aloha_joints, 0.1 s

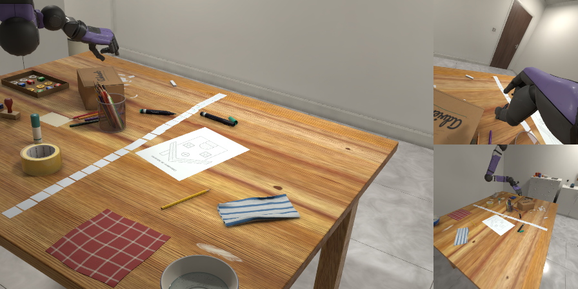R joints -122 -33 127 76 -33 15, 115 278 212, 10 42 -90, 80 51 32, 18, tips 15 22 122, 15 73 123, 6 36 87, -8 31 78, -18 32 71. Torso joints 414. Base. Camera 887 -1168 727, -22 86 -46, 96 28 6
[-2.131, -0.581, 2.218, 1.323, -0.572, 0.260, 0.19, 0.015, 0.022, 0.122, 0.015, 0.073, 0.123, 0.006, 0.036, 0.087, -0.008, 0.031, 0.078, -0.018, 0.032, 0.071, 0.414, 0.000, 0.000, 0.000]

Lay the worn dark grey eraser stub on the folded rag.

[-2.115, -0.586, 2.216, 1.296, -0.590, 0.274, 0.19, 0.015, 0.022, 0.123, 0.015, 0.073, 0.123, 0.006, 0.036, 0.087, -0.008, 0.031, 0.078, -0.018, 0.032, 0.071, 0.414, 0.000, 0.000, 0.001]
